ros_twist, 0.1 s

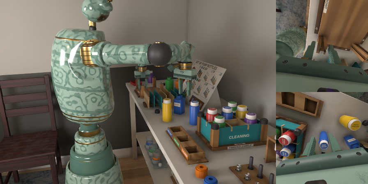R 498 -215 991, 0 0 -100, -50 86 0, 40. L 395 369 884, 0 0 -100, 100 1 0, 40. Base. Camera 79 -1315 1325, 16 95 -27, 98 -17 -4

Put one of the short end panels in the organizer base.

right_twist: {linear: {x: 0.000, y: 0.000, z: 0.000}, angular: {x: 0.00, y: 0.00, z: 0.00}}
right_gripper: {position: 0.040}
left_twist: {linear: {x: 0.009, y: -0.039, z: 0.210}, angular: {x: 0.00, y: 0.00, z: 0.00}}
left_gripper: {position: 0.040}
cmd_vel: {linear: {x: 0.000, y: 0.000}, angular: {z: 0.00}}
